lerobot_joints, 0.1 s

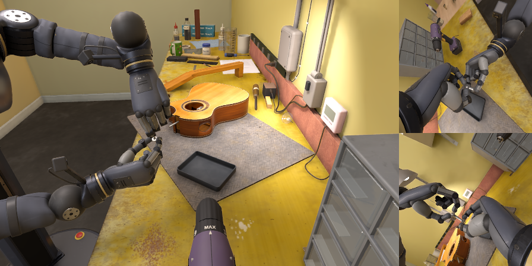R joints 53 8 -84 70 -123 -22 -86, 553 213 159, -18 96 20, 98 17 3, 3, tips 16 33 124, 16 58 126, 7 44 65, -10 42 58, -22 41 53. L joints 62 44 -46 103 65 -91 -1, 556 213 191, -3 24 -97, -71 68 19, 3, tips 17 -33 107, 18 -58 108, 6 -43 67, -10 -41 60, -22 -41 54. Torso joints 770. Camera 925 -146 495, -47 70 -53, 84 53 -4
{"right_j1.pos": 53.1, "right_j2.pos": 8.1, "right_j3.pos": -83.6, "right_j4.pos": 70.0, "right_j5.pos": -123.1, "right_j6.pos": -22.0, "right_j7.pos": -86.2, "right_grip.pos": 3, "right_thumb_x.pos": 15.7, "right_thumb_y.pos": 33.4, "right_thumb_z.pos": 124.2, "right_index_x.pos": 16.2, "right_index_y.pos": 58.2, "right_index_z.pos": 125.6, "right_middle_x.pos": 6.5, "right_middle_y.pos": 43.9, "right_middle_z.pos": 65.4, "right_ring_x.pos": -9.6, "right_ring_y.pos": 41.9, "right_ring_z.pos": 58.3, "right_little_x.pos": -21.6, "right_little_y.pos": 40.8, "right_little_z.pos": 53.2, "left_j1.pos": 62.5, "left_j2.pos": 43.7, "left_j3.pos": -46.2, "left_j4.pos": 103.1, "left_j5.pos": 65.4, "left_j6.pos": -91.0, "left_j7.pos": -1.4, "left_grip.pos": 3, "left_thumb_x.pos": 17.3, "left_thumb_y.pos": -33.0, "left_thumb_z.pos": 106.8, "left_index_x.pos": 18.2, "left_index_y.pos": -58.4, "left_index_z.pos": 108.0, "left_middle_x.pos": 6.3, "left_middle_y.pos": -43.4, "left_middle_z.pos": 67.4, "left_ring_x.pos": -9.6, "left_ring_y.pos": -41.4, "left_ring_z.pos": 59.9, "left_little_x.pos": -21.7, "left_little_y.pos": -40.7, "left_little_z.pos": 54.4, "t1.pos": 769.9}

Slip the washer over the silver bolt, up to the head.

{"right_j1.pos": 53.1, "right_j2.pos": 8.1, "right_j3.pos": -83.6, "right_j4.pos": 70.0, "right_j5.pos": -123.1, "right_j6.pos": -22.0, "right_j7.pos": -86.2, "right_grip.pos": 0, "right_thumb_x.pos": 16.3, "right_thumb_y.pos": 39.1, "right_thumb_z.pos": 122.7, "right_index_x.pos": 16.8, "right_index_y.pos": 52.2, "right_index_z.pos": 123.2, "right_middle_x.pos": 6.4, "right_middle_y.pos": 43.9, "right_middle_z.pos": 65.9, "right_ring_x.pos": -9.7, "right_ring_y.pos": 41.5, "right_ring_z.pos": 58.2, "right_little_x.pos": -21.0, "right_little_y.pos": 40.5, "right_little_z.pos": 53.6, "left_j1.pos": 62.4, "left_j2.pos": 43.4, "left_j3.pos": -45.6, "left_j4.pos": 101.6, "left_j5.pos": 67.1, "left_j6.pos": -91.4, "left_j7.pos": -1.2, "left_grip.pos": 0, "left_thumb_x.pos": 17.4, "left_thumb_y.pos": -36.0, "left_thumb_z.pos": 105.6, "left_index_x.pos": 18.4, "left_index_y.pos": -55.6, "left_index_z.pos": 106.6, "left_middle_x.pos": 6.3, "left_middle_y.pos": -43.4, "left_middle_z.pos": 67.6, "left_ring_x.pos": -9.7, "left_ring_y.pos": -41.4, "left_ring_z.pos": 59.8, "left_little_x.pos": -21.5, "left_little_y.pos": -40.8, "left_little_z.pos": 54.5, "t1.pos": 769.9}
